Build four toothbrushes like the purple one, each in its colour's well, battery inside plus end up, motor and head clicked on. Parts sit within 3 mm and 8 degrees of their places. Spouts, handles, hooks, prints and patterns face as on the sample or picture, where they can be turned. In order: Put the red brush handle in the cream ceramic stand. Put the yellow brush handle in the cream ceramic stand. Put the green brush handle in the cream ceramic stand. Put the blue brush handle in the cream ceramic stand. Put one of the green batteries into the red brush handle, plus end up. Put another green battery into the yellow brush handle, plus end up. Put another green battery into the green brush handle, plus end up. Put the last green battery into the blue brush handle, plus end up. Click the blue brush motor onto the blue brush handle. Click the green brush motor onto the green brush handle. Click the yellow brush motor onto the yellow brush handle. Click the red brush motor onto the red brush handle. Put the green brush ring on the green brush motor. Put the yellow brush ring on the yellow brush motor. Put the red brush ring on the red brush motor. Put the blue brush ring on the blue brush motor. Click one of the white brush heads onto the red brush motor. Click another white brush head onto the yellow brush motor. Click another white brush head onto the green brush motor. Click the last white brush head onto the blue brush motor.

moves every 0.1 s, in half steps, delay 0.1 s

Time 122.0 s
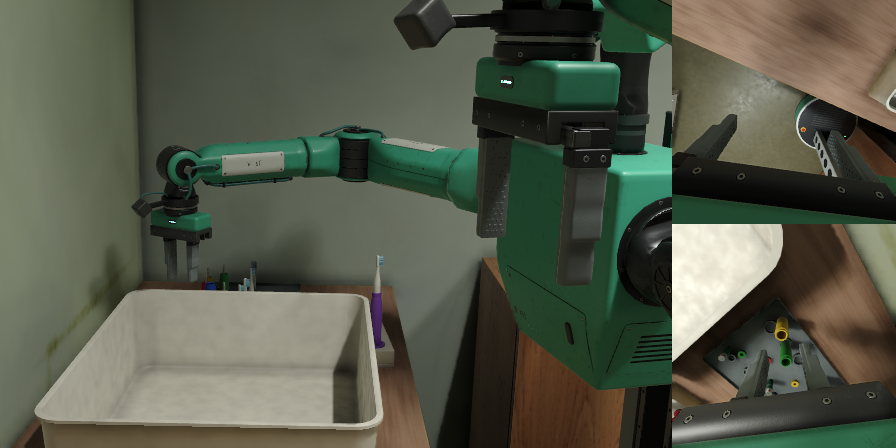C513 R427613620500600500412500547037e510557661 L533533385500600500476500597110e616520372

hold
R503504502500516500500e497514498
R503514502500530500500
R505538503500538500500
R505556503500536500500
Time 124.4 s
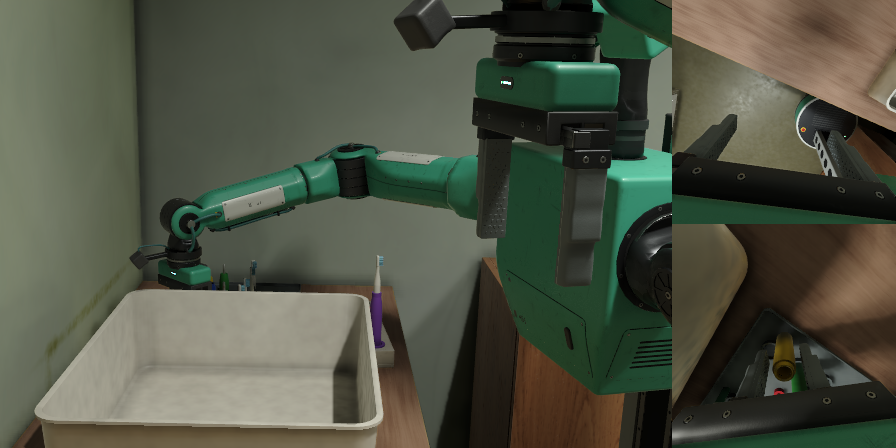C513 R428638620500600500428500570037e510565660 L533534385500600500477500597110e616521373

R503498499502500501480
hold
R503498499500500500500
R502498501
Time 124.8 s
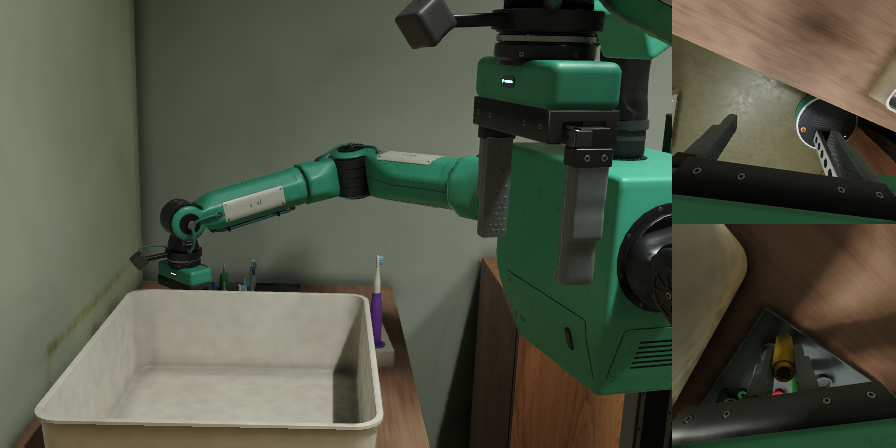C513 R428638620500600500428500570023e510565660 L533533385499600500477500597110e616521373

R502496501
R502484501500500500494
R502468501
R502446501
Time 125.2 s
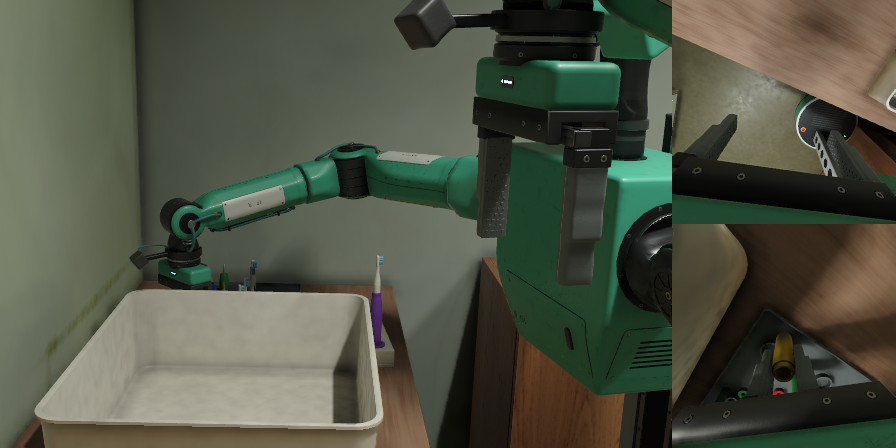C513 R428637620500600500428500570022e510565660 L533533385500600500476500597110e616521373

R507430500
R527424502500502500500
R552432506
R583458511500504500500
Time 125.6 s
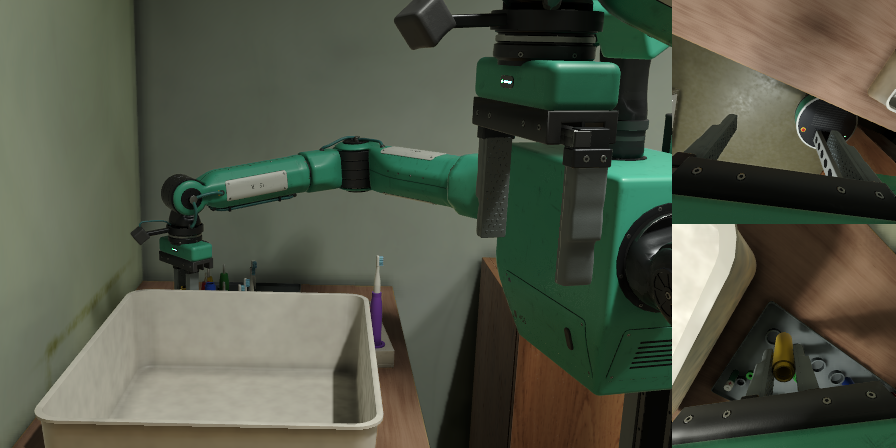C513 R430624620500600500429500570022e512562662 L533533385500600500476500597110e616521373

R603488511500504500500
R610504511498504499500
R612508512499506497500
R611508514
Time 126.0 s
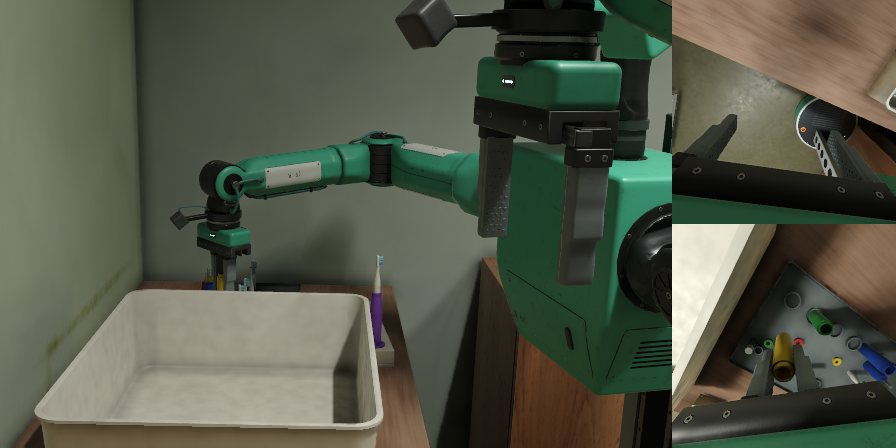C513 R449620621499600500430499572022e527561672 L533533385500600500476500597110e616521373

R611506514500504500500
R610506516500506500500
R611506518
R609508524499504497500
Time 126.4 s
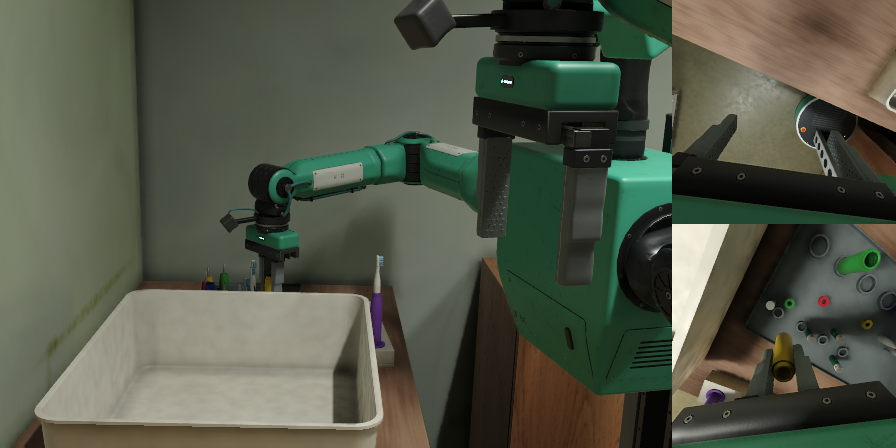C513 R472621624499600501433499574022e545561681 L533533385500600500476500597110e616521373

R608506531498506499500e606502522 Le497496501
R606506534498506499500
R604506537500504500500
R602506544501504498500
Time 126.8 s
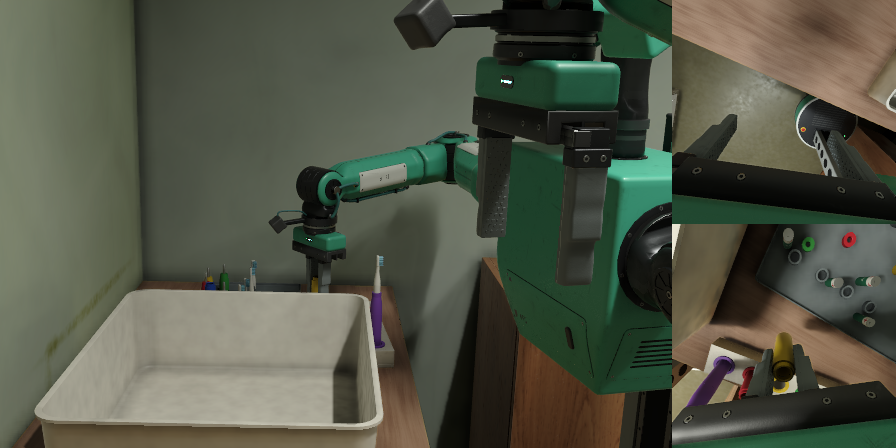C513 R494623629499600500436500577022e568561685 L533533385500600500477500597110e616521373

R597504545501504498500e622498495
R579504539500504500500e604502491
R557504530e577502489
R529502518
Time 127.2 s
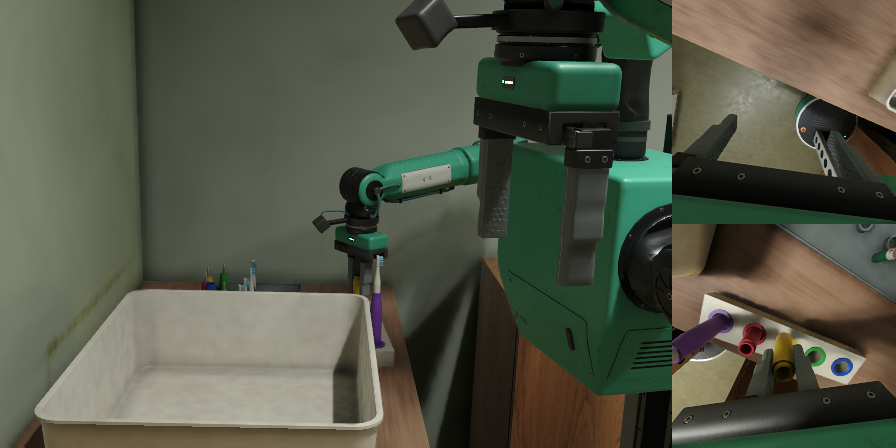C513 R514624638499600500438499579022e594561684 L533533385500600500476500597110e616521373

hold
R502498501
hold
hold
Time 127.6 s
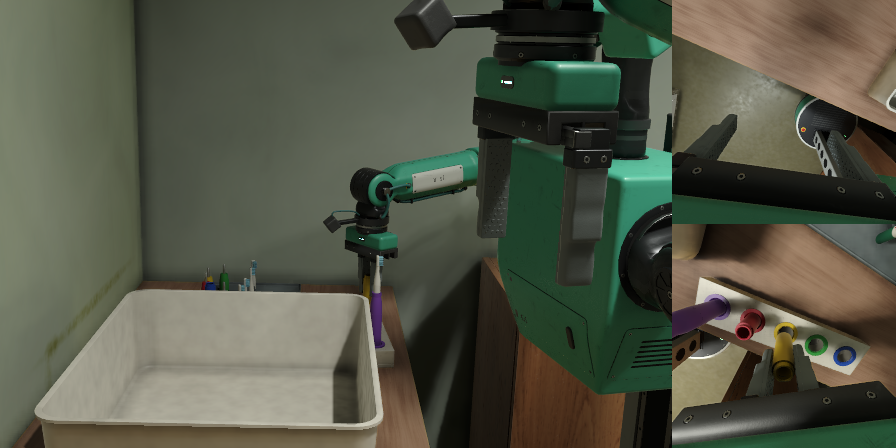C513 R517625640500600500438500579022e599561683 L533533385500600500476500597110e615521373

hold
R501516503
R498532503
R498540503
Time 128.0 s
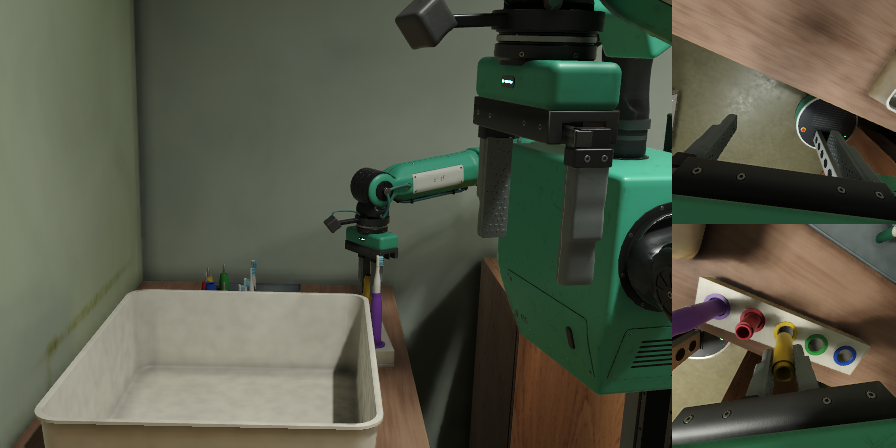C513 R518626640500600500438499579022e599560683 L533533385499600500477500597110e616521373

R501538503
R502538501e489504503
R503536499
R503522499
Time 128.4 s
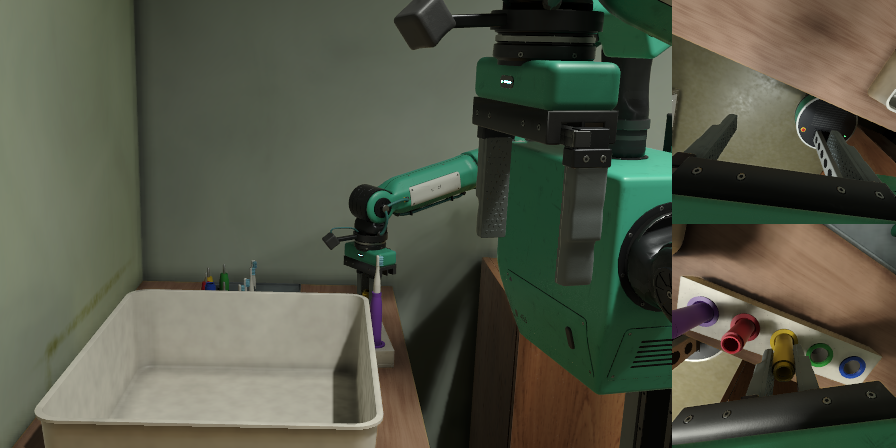C513 R517634641500600500438500579022e597560684 L533533385500600500477500597110e616520373

R503508499
hold
hold
R502498501498500499512
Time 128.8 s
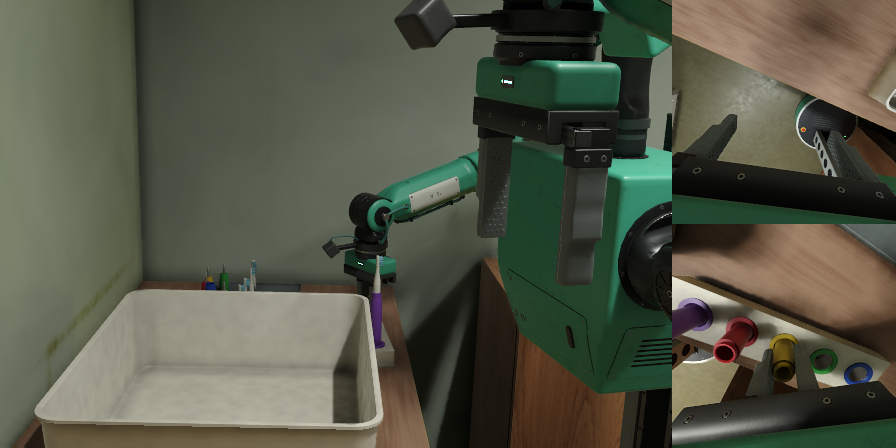C513 R517637640500600500438499579022e596560684 L533533385500600500476500597110e616520373

hold
hold
hold
R500484500
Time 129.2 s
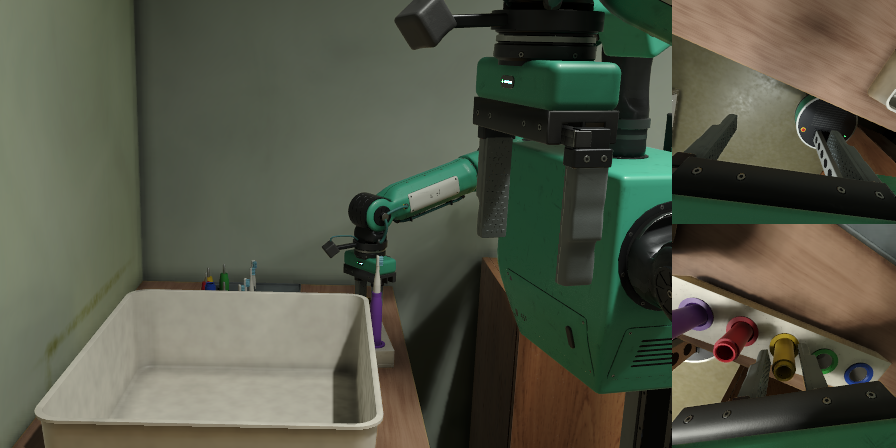C513 R517637641500600500438500579034e596560684 L533533385500600500476500597110e616520373

R500456500
R490432494e499508502
R470416484e468512506
R441430471e423508511
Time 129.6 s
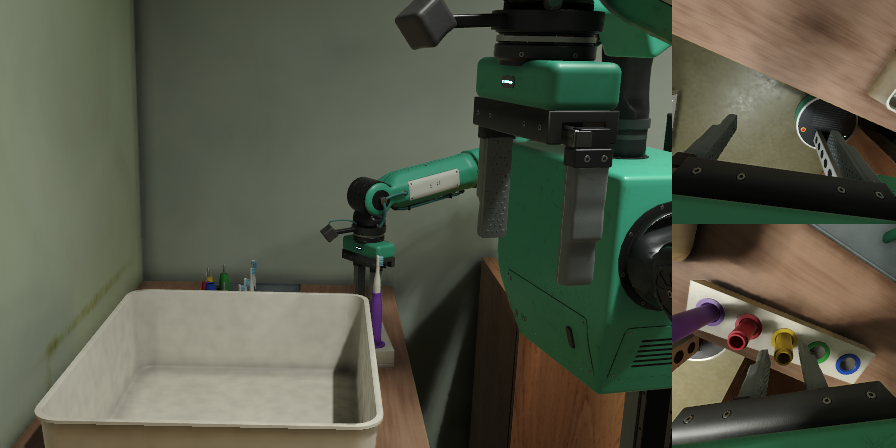C513 R515627640500600500438500579034e597560684 L533533385499600500476500597110e616520373

R417464459e383502511
R401494456e364500504
R394506463
R392506474
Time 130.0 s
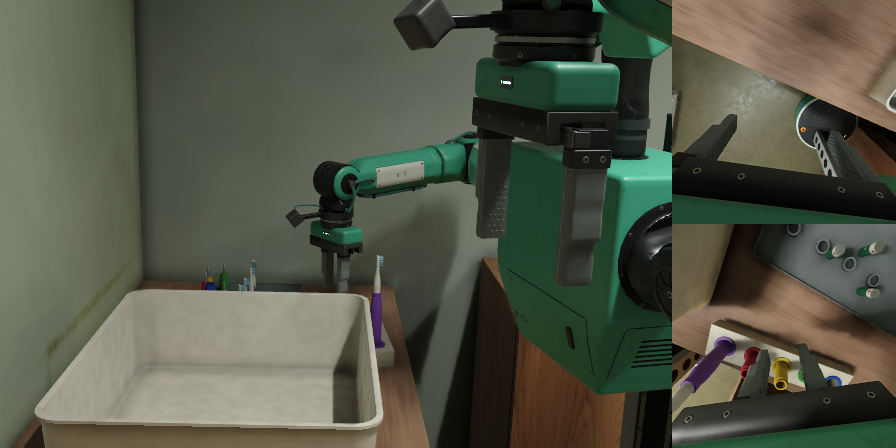C513 R497621632500600500438501579034e576561686 L533534385500600500476500597110e615521373

R392508485
R388508495
R387508501
R387510501502500501503
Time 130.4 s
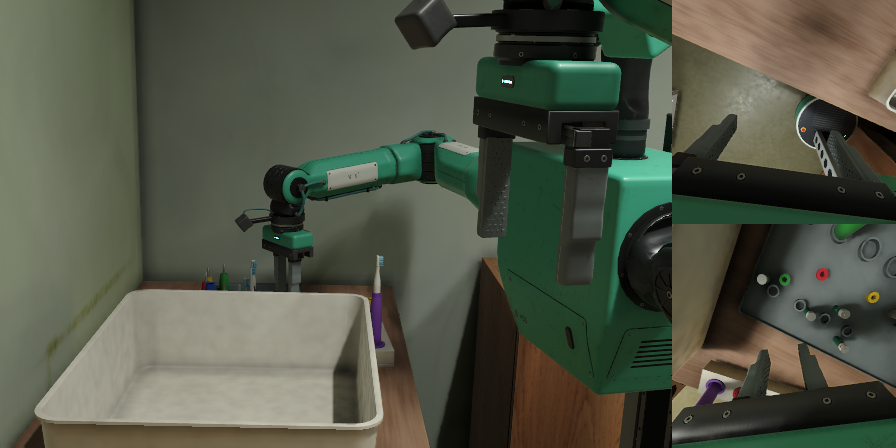C513 R473622630501600499438501579034e552561683 L533533385499600500476500597110e616521373

R386510503
R387508504e410498459
R389508505e416496458
R399506504501500503500e424498456
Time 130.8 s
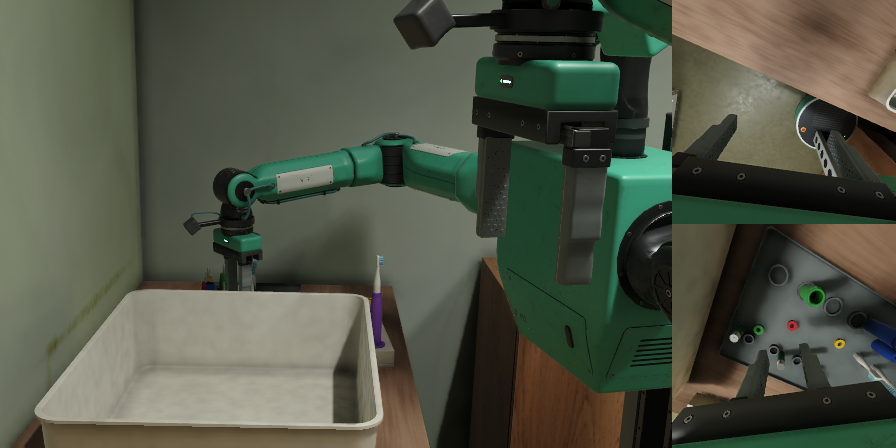C513 R452624630501600500439501579037e532562675 L533533385500600500476500597110e616521373

R419506502
R450502502
R479500504
hold
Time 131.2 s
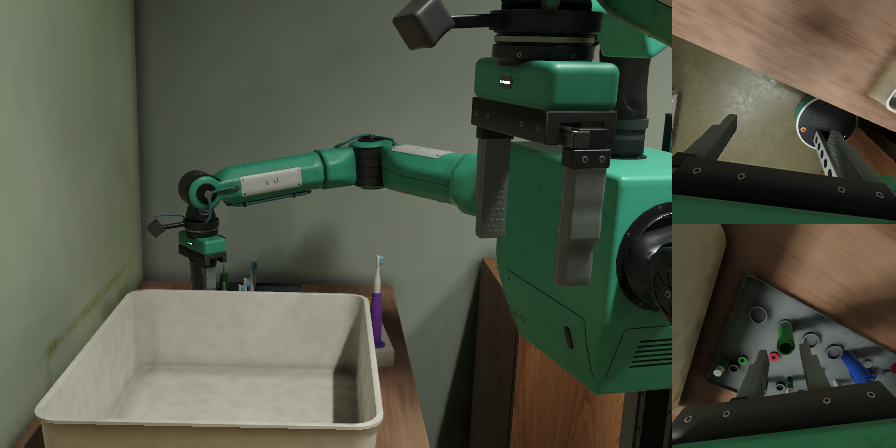C513 R434626631501600500439501579037e519562668 L533533385500600500477500597110e616521373

hold
hold
R503526499
R503550499
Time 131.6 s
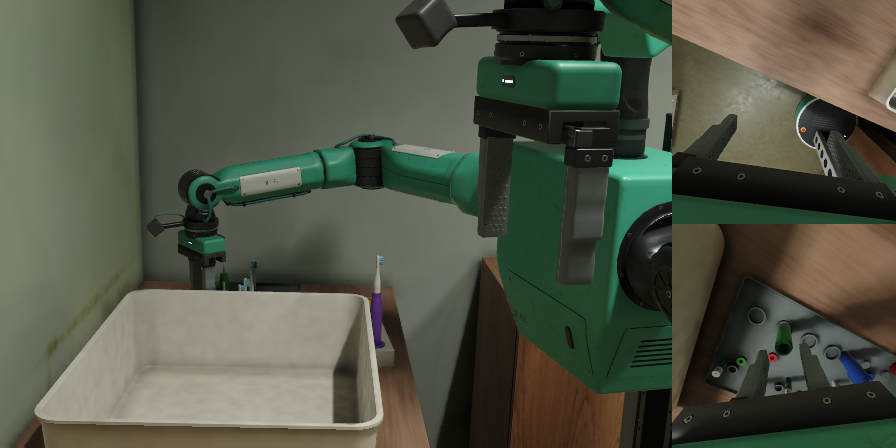C513 R434626631500600500439500579037e519562667 L533533385499600500476500597110e616521373

R503558502
R503548502
R503528502
hold
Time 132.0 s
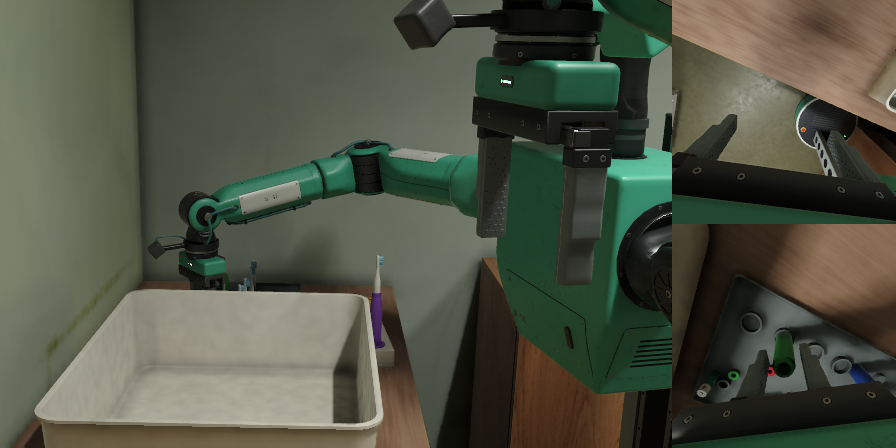C513 R434638631500600500439500579037e518564667 L533533385500600500476500597110e616521373

R502498501
R503498499499500502480
hold
R502498501500500500500
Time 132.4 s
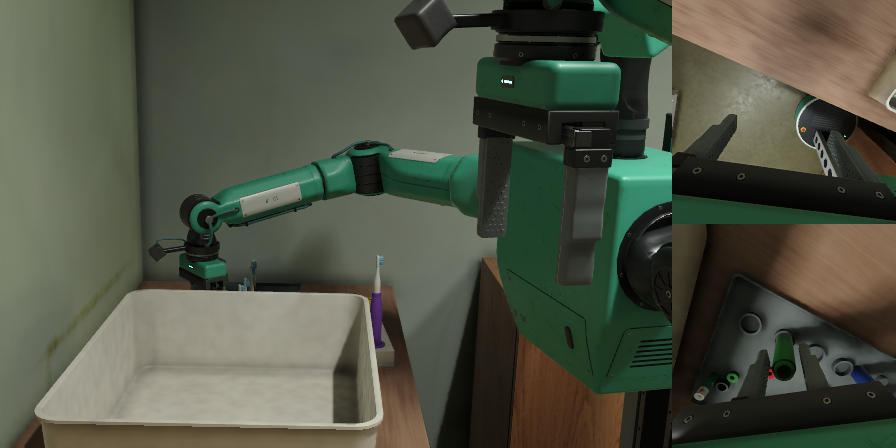C513 R434638631500600500439500579025e518565667 L533533385500600500476500597110e616521373

hold
R500496500
R501484498500500500494
R503470499
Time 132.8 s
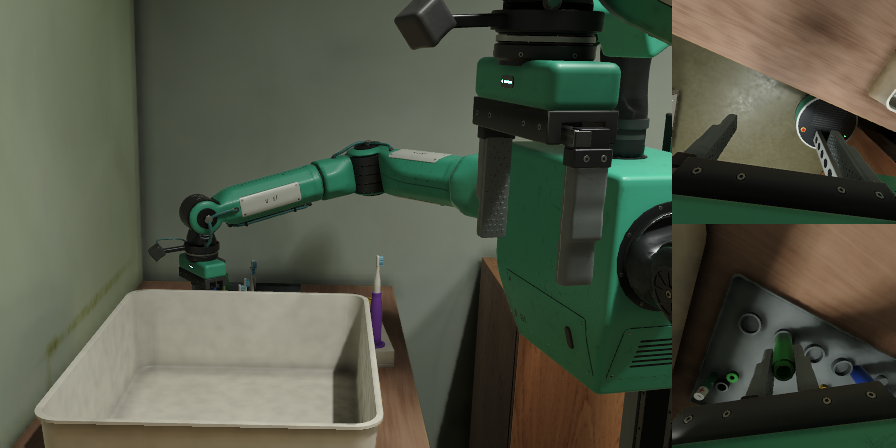C513 R434638631500600500439500579022e518565667 L533533385500600500476500597110e616521373

R508450502
R519440507
R550444514
R581458524
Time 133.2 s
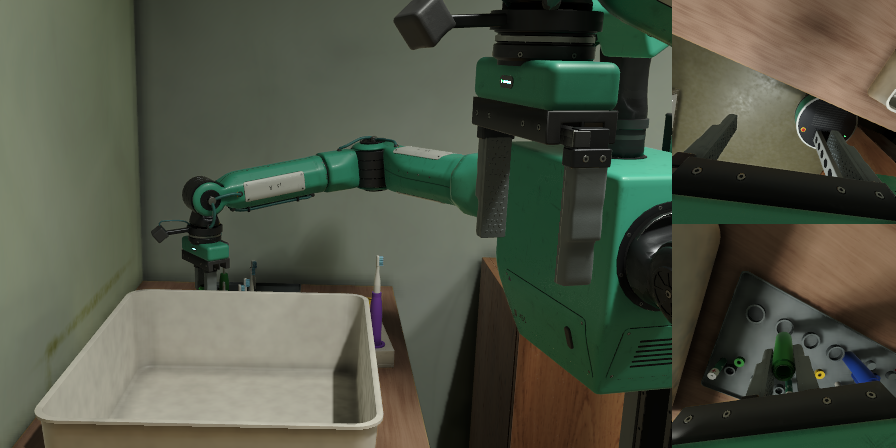C513 R437628632500600500439500579022e521563669 L533533385500600500476500597110e616521373

R599468530
R602476532
R604484533
R605490531
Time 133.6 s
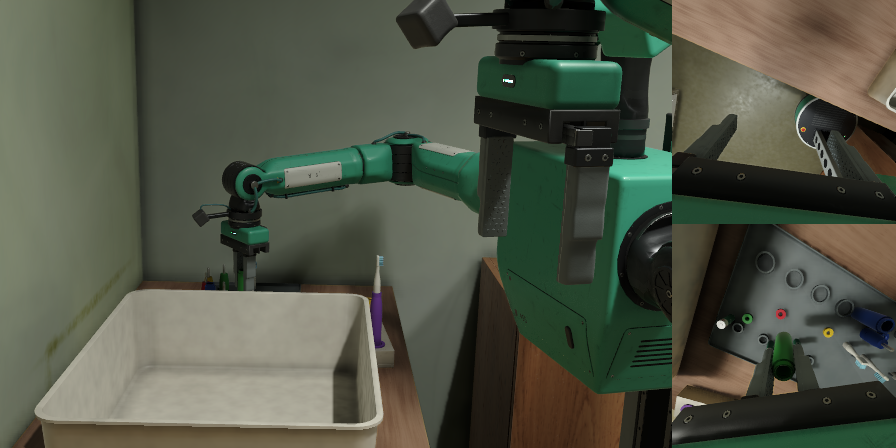C513 R457622638499600500439500579022e538561678 L533533385499600500476500597110e616521373

R605498531
R605504531e600504524 Le497498501
R605506531
R603506530
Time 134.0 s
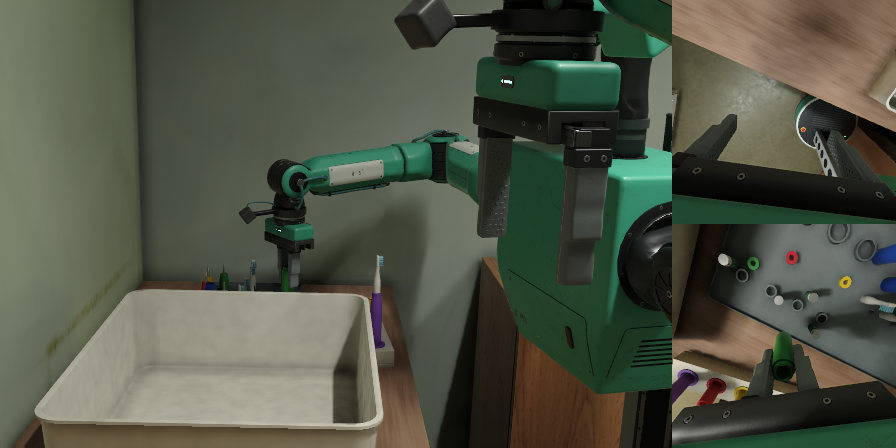C513 R479622644500600500439500579022e559561684 L533533385500600500476500597110e616521373

R605506531
R605504531e613498499
R602504532e615502493
R597506529e609502487
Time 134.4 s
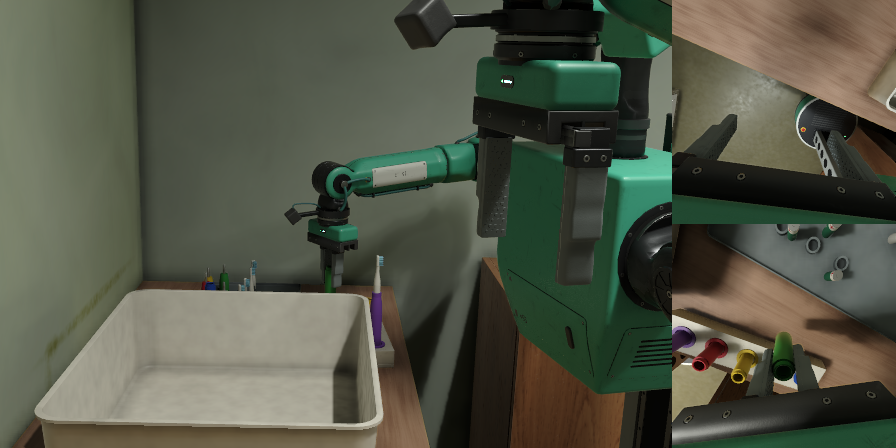C513 R501623650500600500439500579022e583561686 L533533385500600500476500597110e616521373

R581506524e591498485
R560504518e568496485
R531500510
hold
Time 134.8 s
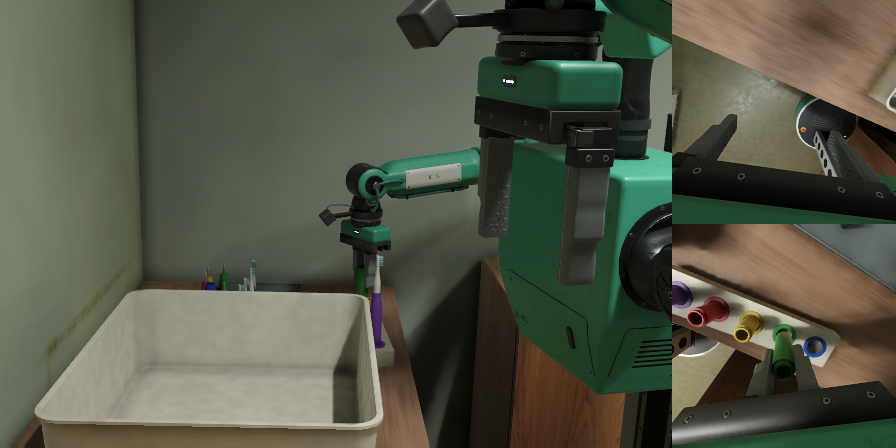C513 R516625654500600500439500579022e603561682 L533533385499600500476500597110e616521373

R502500501
hold
hold
hold
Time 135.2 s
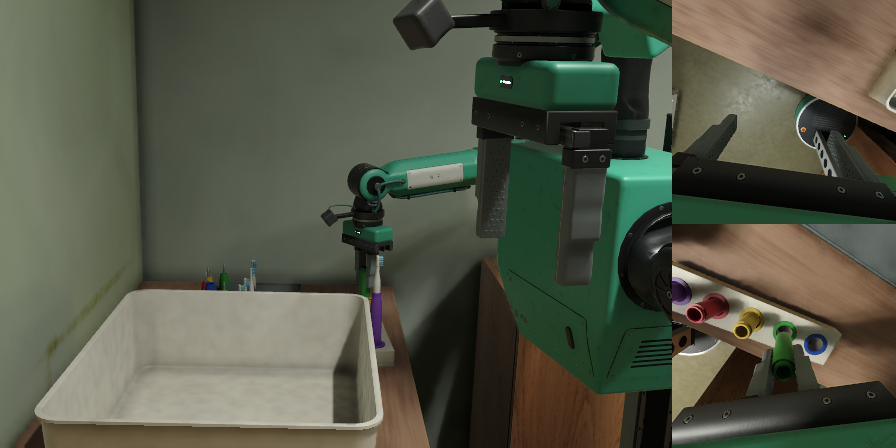C513 R516625655500600500439500579022e604561682 L533533385500600500476500597110e615520373

R502514501
R501532503
R501540503
R502538501
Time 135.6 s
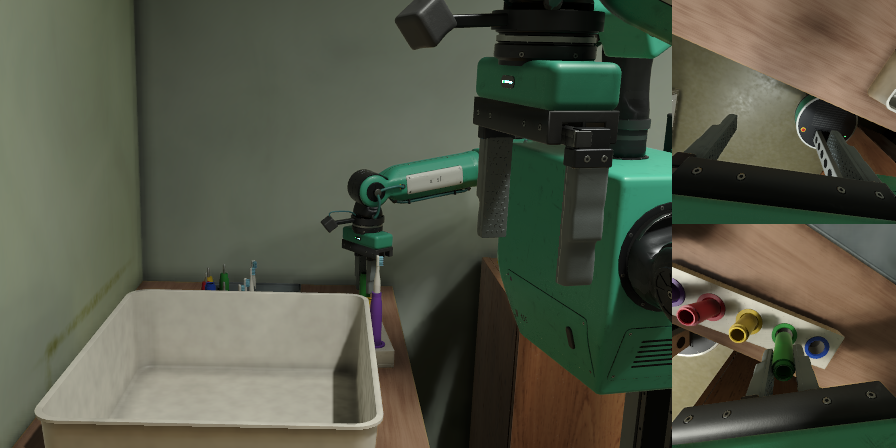C513 R516629655500600500439500579022e604560682 L533533385499600500477500597110e616521373

R502538501e493504503
R502536501e495506504
R502522501
hold
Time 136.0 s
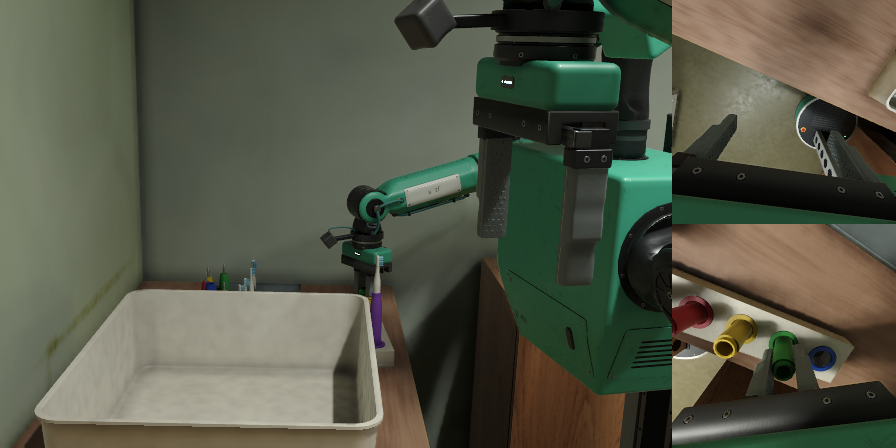C513 R516637655500600500439500579022e602561683 L533533385500600500477500597110e616521373

R503500499
hold
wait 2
R502498501500500500512
hold
